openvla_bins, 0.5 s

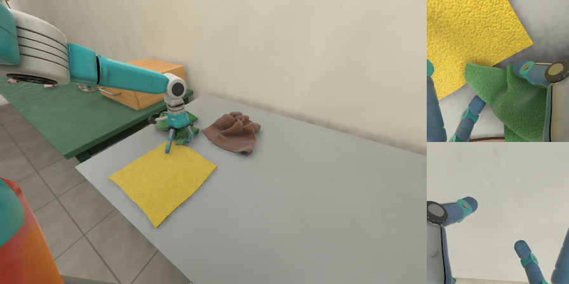R 381 80 133, 0 77 64, -29 -61 73, 60, tips 0 -37 124, 96 0 109, 0 36 123, -92 0 112. L -132 -14 621, -1 76 64, -93 -25 28, 46, tips 0 30 122, 93 0 112, 0 -29 122, -94 0 110. Base. Head 34 40. Camera 406, 0 -76 -65

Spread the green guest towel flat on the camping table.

128 128 128 128 128 128 120 128 128 128 128 128 128 128 128 128 128 128 128 128 128 128 128 128 128 0 128 113 122 122 128 133 128 148 118 134 128 132 128 128 128 128 128
